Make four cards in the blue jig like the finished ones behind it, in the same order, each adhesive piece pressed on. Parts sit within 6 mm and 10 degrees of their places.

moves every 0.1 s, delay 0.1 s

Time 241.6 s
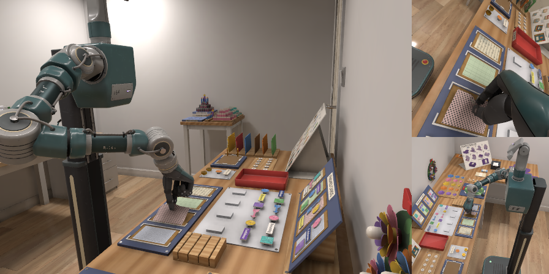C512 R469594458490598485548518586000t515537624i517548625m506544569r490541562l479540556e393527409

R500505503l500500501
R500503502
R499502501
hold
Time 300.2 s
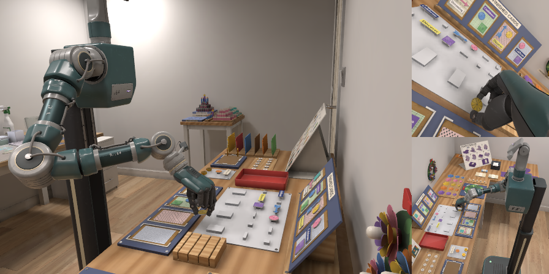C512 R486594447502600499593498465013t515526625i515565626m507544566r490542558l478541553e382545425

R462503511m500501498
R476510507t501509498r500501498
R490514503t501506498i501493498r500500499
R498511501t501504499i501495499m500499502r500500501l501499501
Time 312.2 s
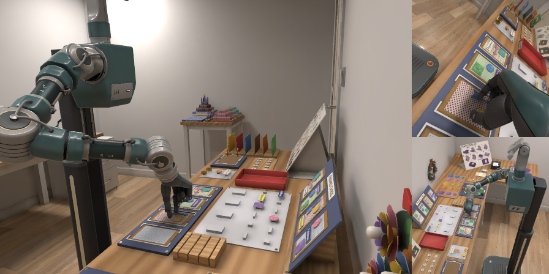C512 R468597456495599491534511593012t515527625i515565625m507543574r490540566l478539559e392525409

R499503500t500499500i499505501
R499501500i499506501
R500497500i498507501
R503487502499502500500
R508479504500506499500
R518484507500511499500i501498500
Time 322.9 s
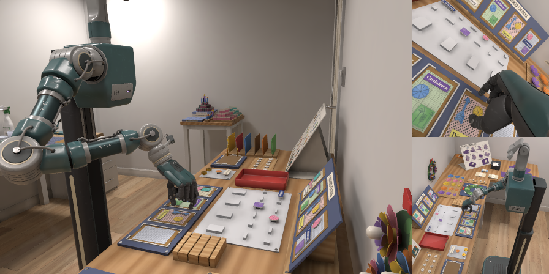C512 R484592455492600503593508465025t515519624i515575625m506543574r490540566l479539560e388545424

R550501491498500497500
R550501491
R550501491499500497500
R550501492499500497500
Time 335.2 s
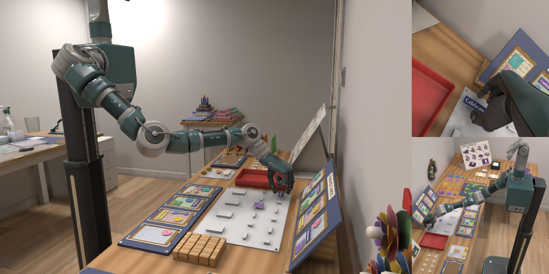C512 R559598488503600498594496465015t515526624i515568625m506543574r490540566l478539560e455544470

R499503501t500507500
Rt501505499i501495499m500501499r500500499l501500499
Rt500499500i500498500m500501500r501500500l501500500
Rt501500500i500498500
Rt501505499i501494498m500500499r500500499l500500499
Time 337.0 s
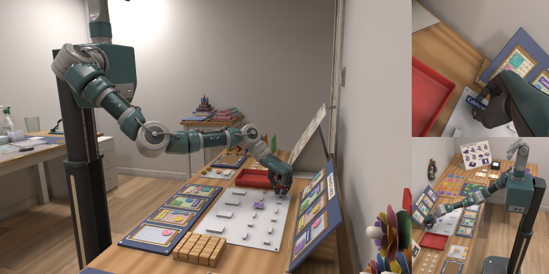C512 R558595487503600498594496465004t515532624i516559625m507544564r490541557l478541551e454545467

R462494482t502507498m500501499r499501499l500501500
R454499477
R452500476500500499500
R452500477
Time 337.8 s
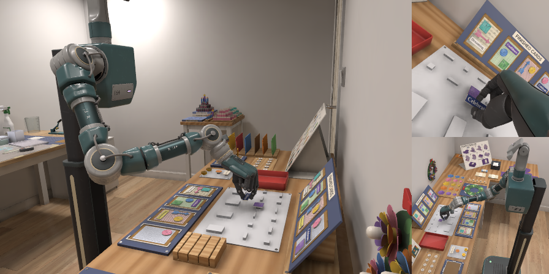C512 R519593465506600497593493465005t516532624i516559625m507545562r490542556l478542551e418554440

R453501477
R453500477499500500500
R453500477499500499500
R453500477
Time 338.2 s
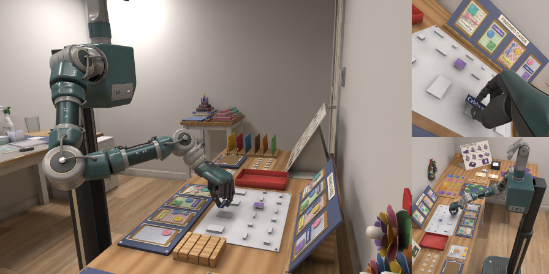C512 R502593456507600497593492465005t516532624i516559625m507545562r490542556l478542551e397550428

R452500477e452471475
R453500477500500499500e454465476
R453500477t500507498r500501499e455460478
R453500477499500499500e458455480
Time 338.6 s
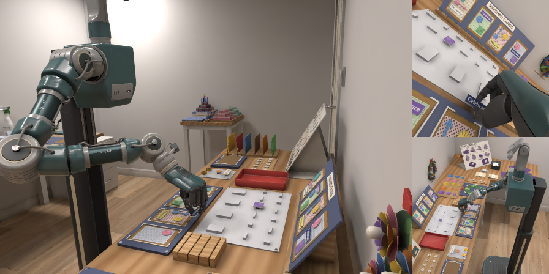C512 R482593444509600497593490465005t516532624i516559625m507545562r490542556l478542551e377536418

R453500477e463450481
R456501479e470448483
R462502482e479452486
R476509489e488474494
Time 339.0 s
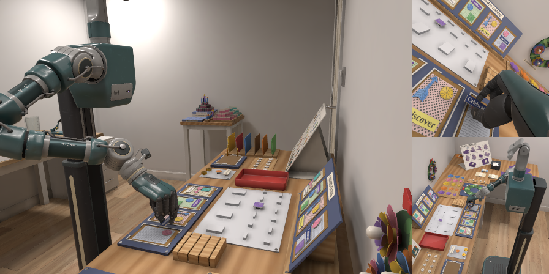C512 R463594433510599496593489465005t516532624i516559625m507545562r490543556l478542551e364515410

R489514496e494498502
R497511499e497505503
R500504500499500500500e499501500
R500500501
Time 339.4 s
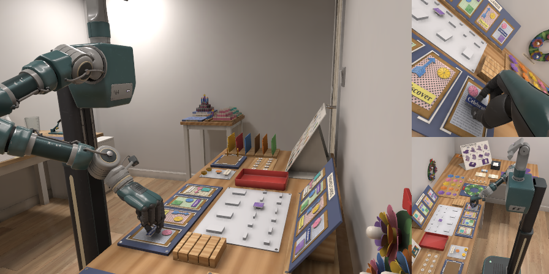C512 R458598431510599496593489465005t516532624i516559625m507545562r490543556l478542551e363515411

hold
Rt500506499i501495499
Rt500502500i500498500
R500500501500500499500t500499500i500501500
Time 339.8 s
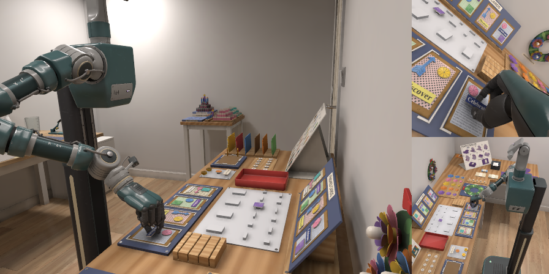C512 R458598431510599496593489465005t516532624i516560625m507545562r490543556l478542551e363515411

Rt500498500
Rt500498500i500501500
Rt500497500i500502500
hold
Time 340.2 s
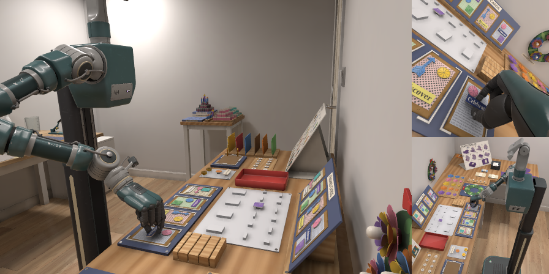C512 R458598431511599496593488465007t516531624i516561625m507545562r490543556l478542551e363515411

Rt500497500
Rt500497500
hold
hold
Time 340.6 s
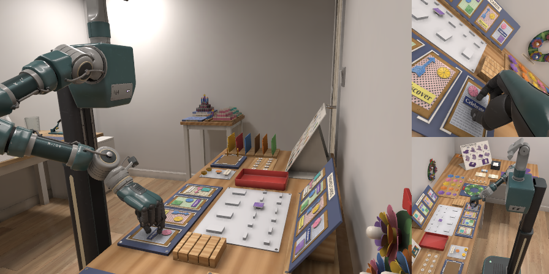C512 R458598431511599496593488465010t515529624i516563625m507545562r490543556l478542551e363515411

R500498501
R499497501500500501500
R496495502503500507500i499501500m500500502r500499502l500499501
R492494502506500514500t500500501i500502500m500497504r501497503l500500503
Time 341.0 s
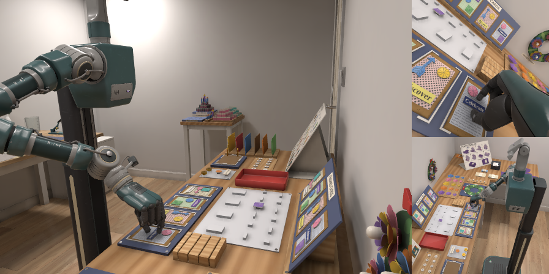C512 R457597431506600497593493465012t515528624i515563625m507545563r490543556l478542551e364512409

R492496502506500515500i500502500m500499505r500498506l500499503
R493500502505500512500m500499507r500499504l501498506
R496504502503500507500m500500506
R498506502m500500505r500500502l500500503
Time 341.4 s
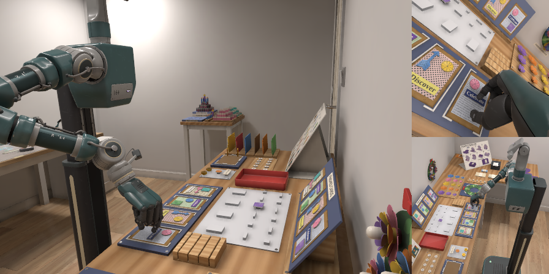C512 R454596431489599504593511465012t515528625i515565625m507543570r490540562l478540556e368509406

R499505502r500500502l500500502
Ri500501501m500500502r500500502
Rr500500502
Ri500502501r500500502
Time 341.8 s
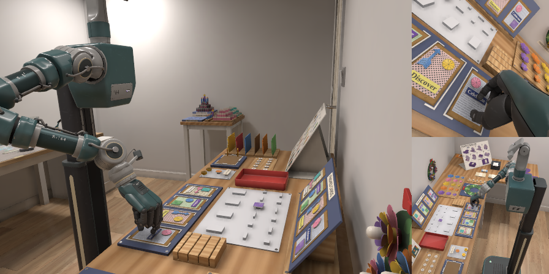C512 R454597431489599504593512465011t515528625i515564625m507543574r490540565l478539559e368509407

hold
Ri499503500
Rt500499499i499505500
R499501501t500493499i499512500
R499496501t500491500i500516500
R504487503i500516500
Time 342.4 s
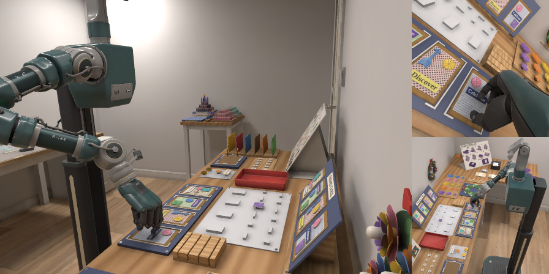C512 R453597431488599504593512465021t515522624i515574625m507543574r490540565l478539559e368508406

R512479506i500506500
R527484512499500499500i500497500
R542495518499500498500i500495501
R549501521499500497500
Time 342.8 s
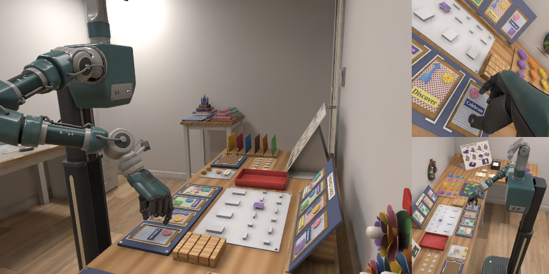C512 R467591437490599504593510465026t515518624i515577625m507543574r490540565l478539559e373520409

R550502521499500497500i500498500
R549501521499500498500
R548501521499500498500
R548501520498500497500
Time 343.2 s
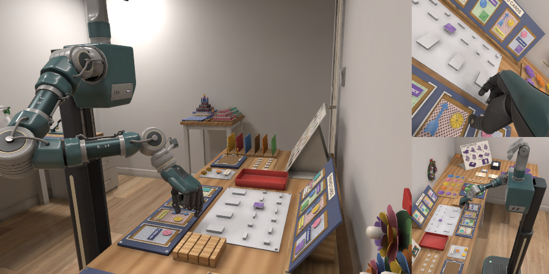C512 R488592447493600502594507465026t515518624i515575625m507543574r490540565l478539559e390540419

R548501520498500497500
R548501521499500497500
R548502521499500497500
R548501521499500497500e544509521
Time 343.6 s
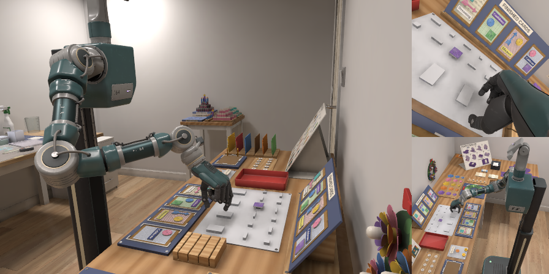C512 R507593455496600501594504465026t515518624i515575625m507543574r490540565l478539559e409550430

R548501521499500497500
R548501520499500497500
R546501520499500497500
R538500517
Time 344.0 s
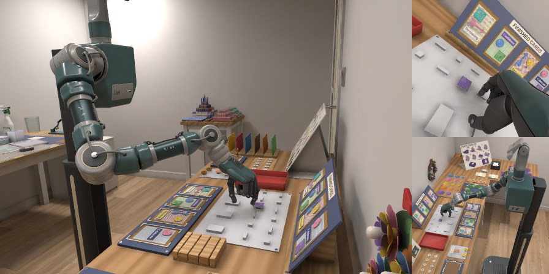C512 R528594464500600500594500466026t515518624i515575625m507543574r490540565l478539559e427551441

R528500513499500498500
R515500507
hold
hold
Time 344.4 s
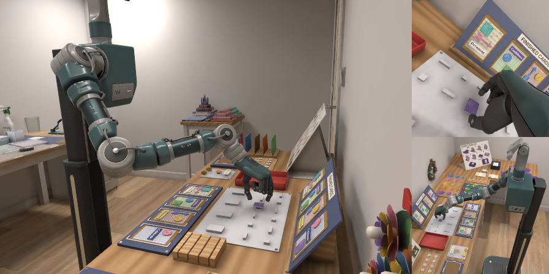C512 R536594468501600499594498466026t515518624i515575625m507543574r490540565l478539559e434551446

hold
R500505501
R500510501
R499513502
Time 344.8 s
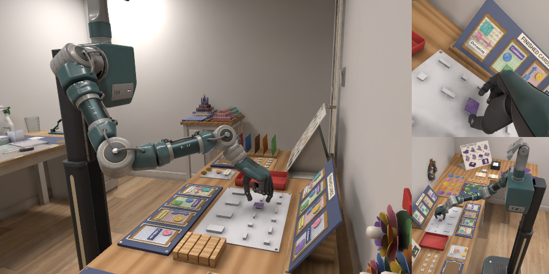C512 R535597468502600499594498466026t515518624i515575625m507543574r490540565l478539559e433551447

R499511501t500503500i500498500
R499507501t500508500i500492500
R499503501t500502500i500496500
Rt500505499i501495499m500500499r500500499l501500499
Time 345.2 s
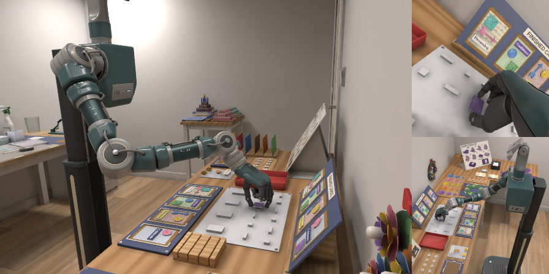C512 R535599468502600499594498466018t515523625i515570625m507543574r490540565l478539559e433552447

Rt500509498i501492498m500500497r500500497l501500497
Rm500500497
Rm500500497r500500497l501500497
Rm500500497r500500497
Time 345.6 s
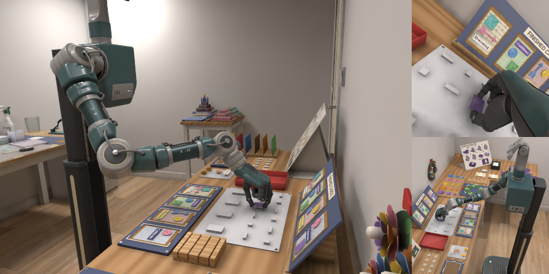C512 R535600468502600499594498466014t515526624i516567624m507543571r490540562l479539556e433552447

R500498501m500500497l500500498
R499495501t501507499m500500497r500500497l500500498
R496486500i501494499m500500497l500500498
R490481497
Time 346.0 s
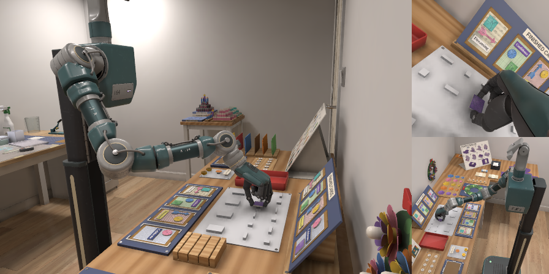C512 R535597468502600499594498466014t515526624i515567624m507543567r490540559l479540554e433552447

R475486491i501493499m500500497r500501498l500501498e480499481
R459494485500500499500e464501475
R451498482e454500474
R450499482499500499500t500507498m500501499r499501499l500501499e453497476
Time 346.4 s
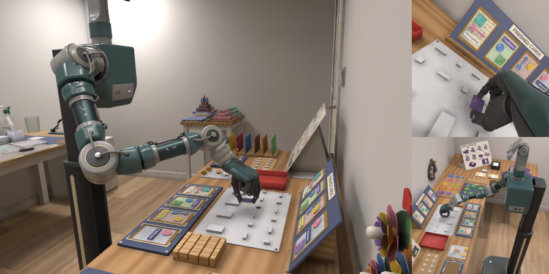C512 R517593460503600499594497465014t515526624i516567625m507543564r490541557l479541552e419552437

R451500482e452493476
R451501482e451489477
R450500481500500500500m500501499r500502499e451484477
R450500482500500499500e450479477
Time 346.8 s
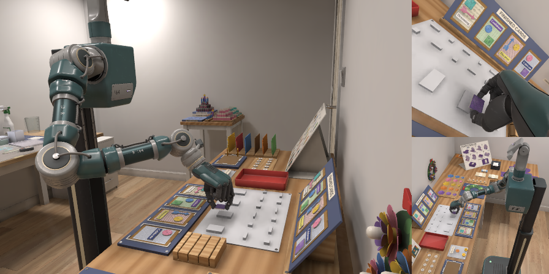C512 R496593450504600498594495465015t515526624i516567625m507545563r490543556l478541551e398547426

R450500482e451473478
R450500482499500499500e453467480
R450500481
R451500481
